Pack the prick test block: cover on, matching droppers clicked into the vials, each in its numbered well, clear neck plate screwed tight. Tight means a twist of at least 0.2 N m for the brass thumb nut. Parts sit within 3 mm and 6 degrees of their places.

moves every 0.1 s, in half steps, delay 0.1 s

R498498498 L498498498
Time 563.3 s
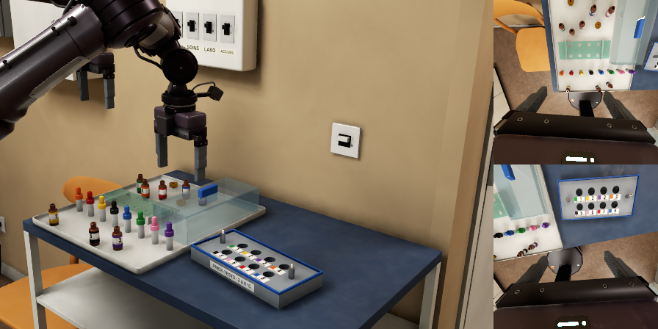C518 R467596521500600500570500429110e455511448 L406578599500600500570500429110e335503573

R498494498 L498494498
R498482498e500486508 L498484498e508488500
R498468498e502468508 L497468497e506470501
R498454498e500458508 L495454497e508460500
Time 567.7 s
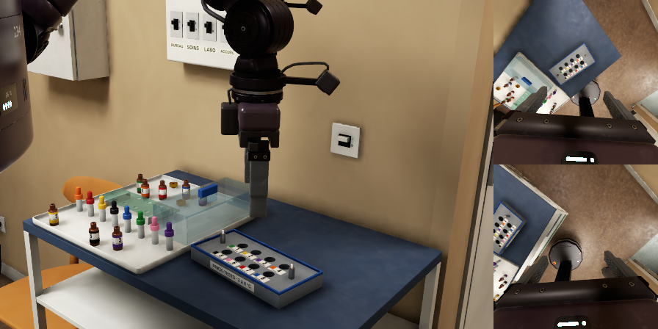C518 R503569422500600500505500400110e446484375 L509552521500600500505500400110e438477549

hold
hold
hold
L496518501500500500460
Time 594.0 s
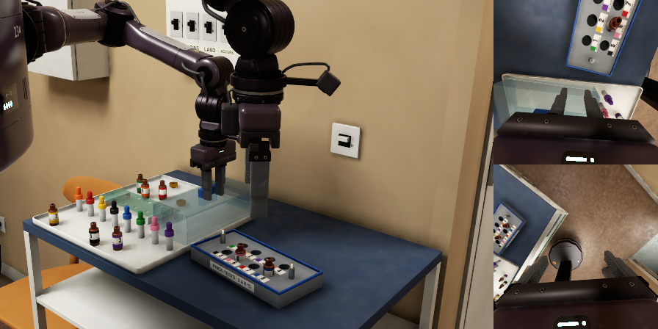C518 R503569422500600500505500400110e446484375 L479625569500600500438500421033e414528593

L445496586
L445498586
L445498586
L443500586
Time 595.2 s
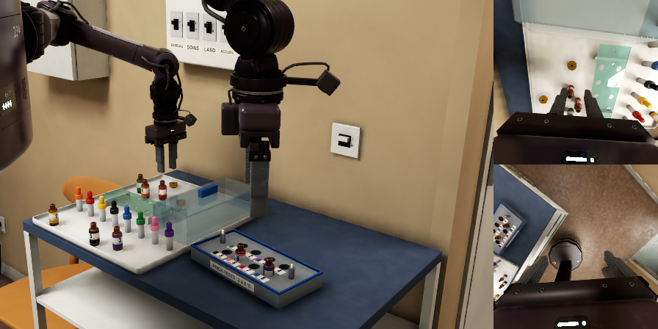C518 R503569423500600500505500400110e446484375 L444630625500600500437500422033e383529597

L481518527
L489516513
L493512504
L496506501
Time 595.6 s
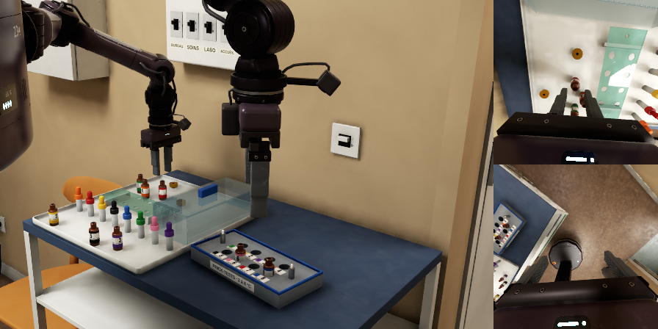C518 R503570422500600500505500400110e446484375 L441634630500600500437500422033e384529598

L498504500
L498502498
hold
hold
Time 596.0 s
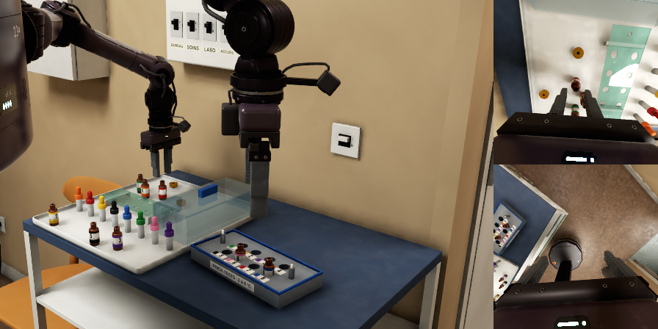C518 R503569422500600500505500400110e446484375 L441635630500600500437500422033e384529598

hold
hold
L499498496
L499498494
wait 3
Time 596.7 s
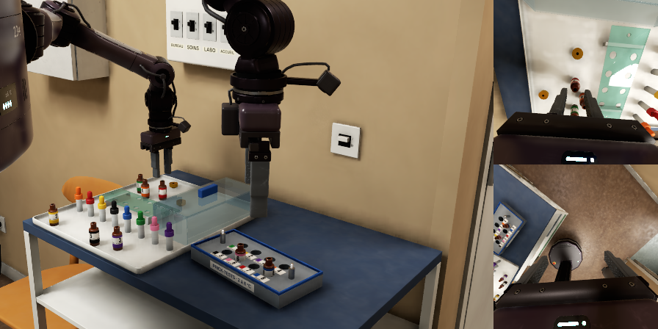C518 R503569422500600500505500400110e446484375 L441635629500600500437500422033e384529598

L498510498
L498524498
L498532498
L498534500
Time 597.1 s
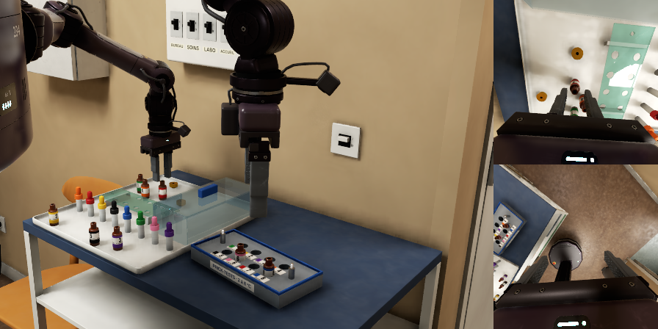C518 R503569422500600500505500400110e446484375 L441640630500600500437500422033e387530598

L498532498
L499526496500500500500
L497518497
L498510498
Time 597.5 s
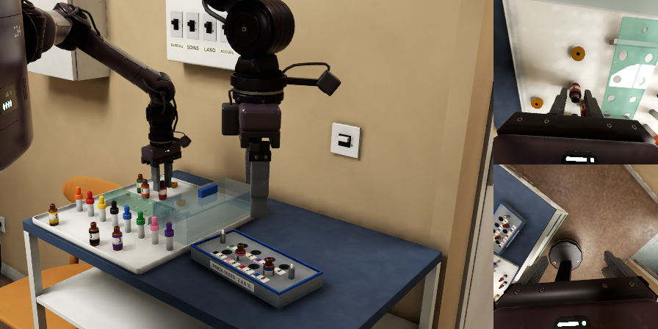C518 R503569422500600500505500400110e446484375 L441647630500600500437500422033e391531598

L498504498
hold
hold
L498496498500500500467
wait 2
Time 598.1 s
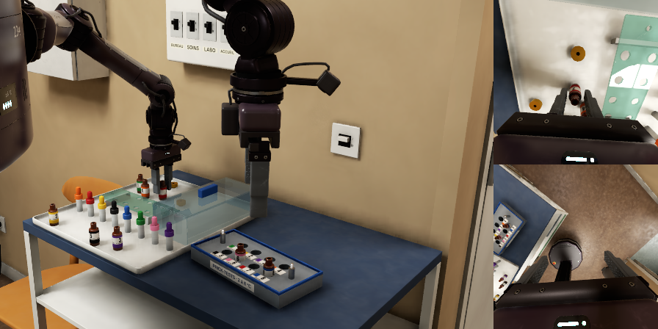C518 R503569422500600500505500400110e446484375 L441647630500600500437500422033e391531598

hold
hold
hold
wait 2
L499480496
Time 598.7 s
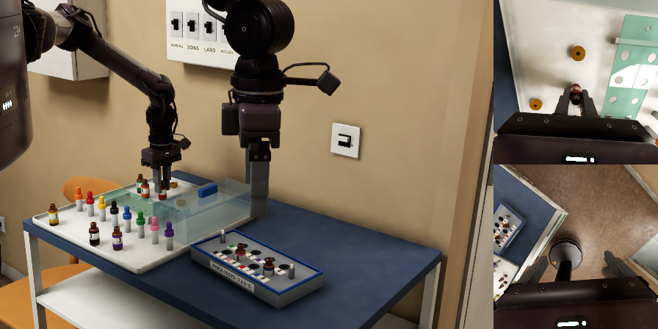C518 R503569422500600500505500400110e446484375 L441647630500600500437500422022e391531598

L501458494
L506434482
L515420466
L527422445
